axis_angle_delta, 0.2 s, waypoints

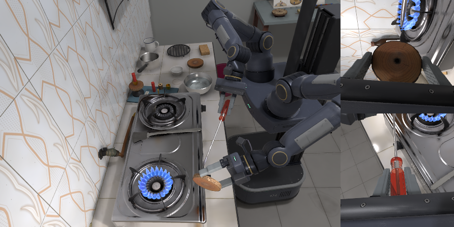R 372 288 273, 36 58 -73, 85 -52 0, 25. L 485 546 227, 94 6 -35, -35 1 -94, 92. Base. Camera 569 955 932, 1 -73 -69, -99 8 -11

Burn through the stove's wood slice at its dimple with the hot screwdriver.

right position: -1.4 2.4 0.5; rotation: 0.53 -0.14 0.84 1.5; gripper: 0.0
left position: 0.0 0.0 0.0; rotation: -0.99 0.05 -0.15 0.1; gripper: 8.2
base: 0.0 0.0 0.0
